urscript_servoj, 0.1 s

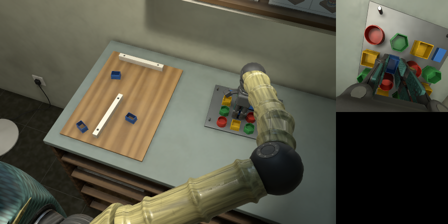R joints 132 53 25 87 -62 -64 -77, 775 -549 43, 1 1 -100, 100 2 1, 26. Torso joints 601. Base. Camera -14 -488 1091, 54 17 -82, 31 -95 1
servoj([2.3038, 0.9227, 0.4445, 1.5225, -1.0783, -1.1209, -1.3488])
rq_move(196)
set_torso([0.601])
set_base([0.000, 0.000, 0.0000])

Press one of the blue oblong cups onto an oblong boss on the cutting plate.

servoj([2.3070, 0.9174, 0.4434, 1.5204, -1.0796, -1.1279, -1.3464])
rq_move(162)
set_base([0.000, 0.000, -0.0001])
